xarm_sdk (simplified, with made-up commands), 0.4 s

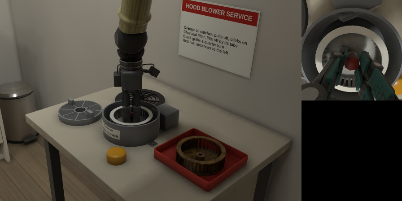R 717 -172 61, 0 0 -100, -78 -62 0, 25. Camera 3 -684 532, 76 47 -44, 54 -84 2
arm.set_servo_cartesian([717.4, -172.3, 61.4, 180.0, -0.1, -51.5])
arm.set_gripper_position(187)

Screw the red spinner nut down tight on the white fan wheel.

arm.set_servo_cartesian([718.0, -170.9, 60.5, 180.0, -0.1, -62.8])
arm.set_gripper_position(109)
